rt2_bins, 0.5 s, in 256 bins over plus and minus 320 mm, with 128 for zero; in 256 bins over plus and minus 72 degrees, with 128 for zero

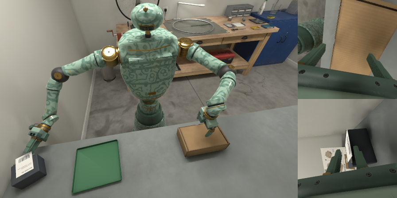R 419 -760 85, 91 -38 -16, -21 -10 -97, 31. L 501 221 130, -10 1 -99, 99 -1 -10, 105. Base. Camera 882 -158 824, -69 12 -72, 20 98 -3

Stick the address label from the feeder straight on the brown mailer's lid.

0 129 127 128 127 128 128 255 128 128 128 128 128 128 11 128 128 128
